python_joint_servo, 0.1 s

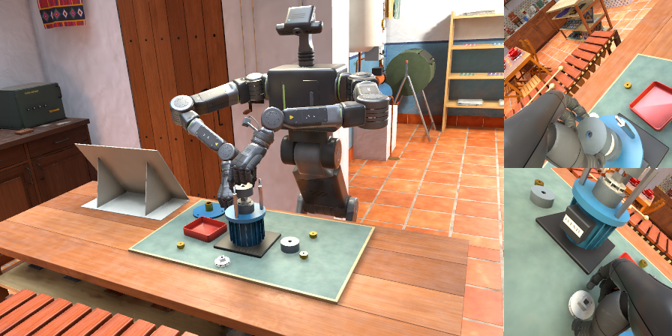R joints 80 42 -115 112 29 -46 84, 434 -107 873, -3 10 -99, 95 31 0, 32, tips 14 14 125, 15 80 126, 6 44 66, -10 41 58, -22 41 52. L joints 86 23 -88 85 64 -59 48, 564 3 1045, -4 -10 -99, -93 38 0, 35, tips 15 -12 124, 15 -80 125, 6 -44 67, -9 -39 60, -21 -39 54. Torso joints 377. Base. Camera 1572 613 1519, -82 -47 -33, -47 88 -7
right.servo_j([1.391, 0.736, -2.000, 1.949, 0.506, -0.799, 1.468])
right.gripper.move(0.032)
right.move_thumb(0.014, 0.014, 0.125)
right.move_index(0.015, 0.080, 0.126)
right.move_middle(0.006, 0.044, 0.066)
right.move_ring(-0.010, 0.041, 0.058)
right.move_little(-0.022, 0.041, 0.052)
left.servo_j([1.508, 0.404, -1.538, 1.490, 1.123, -1.031, 0.840])
left.gripper.move(0.035)
left.move_thumb(0.015, -0.012, 0.124)
left.move_index(0.015, -0.080, 0.125)
left.move_middle(0.006, -0.044, 0.067)
left.move_ring(-0.009, -0.039, 0.060)
left.move_little(-0.021, -0.039, 0.054)
torso.move(0.377)
base.move(0.000, 0.000, 0.000)

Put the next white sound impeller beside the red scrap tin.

right.servo_j([1.460, 0.753, -1.993, 1.998, 0.585, -0.828, 1.437])
right.gripper.move(0.035)
right.move_thumb(0.015, 0.013, 0.124)
right.move_index(0.015, 0.081, 0.126)
right.move_middle(0.006, 0.043, 0.073)
right.move_ring(-0.010, 0.041, 0.062)
right.move_little(-0.021, 0.040, 0.056)
left.servo_j([1.565, 0.406, -1.520, 1.493, 1.181, -1.074, 0.823])
left.gripper.move(0.020)
left.move_thumb(0.015, -0.025, 0.123)
left.move_index(0.016, -0.068, 0.124)
left.move_middle(0.006, -0.044, 0.065)
left.move_ring(-0.009, -0.040, 0.058)
left.move_little(-0.021, -0.040, 0.053)
torso.move(0.380)
